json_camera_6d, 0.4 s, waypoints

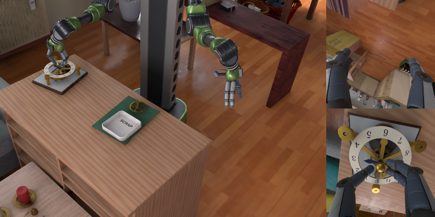R -566 -246 1990, -4 75 66, 97 19 -15, 26, tips 0 -23 145, 12 20 146, -12 19 146. L 309 -39 1585, 11 96 25, 47 -28 84, 126, tips 0 75 145, 12 -74 147, -12 -74 147. Base. Camera 2073, 4 -74 -67
{"right": {"position": [-0.566, -0.246, 1.990], "rotation": [0.240, -0.637, 0.733, 0.970, 0.189, -0.153], "gripper": 0.026, "thumb": [0.000, -0.023, 0.145], "index": [0.012, 0.020, 0.146], "middle": [-0.012, 0.019, 0.146]}, "left": {"position": [0.309, -0.039, 1.585], "rotation": [-0.876, -0.023, 0.482, 0.469, -0.277, 0.838], "gripper": 0.126, "thumb": [0.000, 0.075, 0.145], "index": [0.012, -0.074, 0.147], "middle": [-0.012, -0.074, 0.147]}, "base": [0.000, 0.000, 0.000]}

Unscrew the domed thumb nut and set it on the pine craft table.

{"right": {"position": [-0.566, -0.248, 1.990], "rotation": [0.774, -0.397, 0.494, 0.632, 0.543, -0.554], "gripper": 0.013, "thumb": [0.000, -0.016, 0.146], "index": [0.012, 0.014, 0.147], "middle": [-0.012, 0.014, 0.147]}, "left": {"position": [0.309, -0.039, 1.585], "rotation": [-0.876, -0.024, 0.482, 0.469, -0.277, 0.839], "gripper": 0.126, "thumb": [0.000, 0.075, 0.145], "index": [0.012, -0.074, 0.147], "middle": [-0.012, -0.074, 0.147]}, "base": [0.000, 0.000, 0.000]}
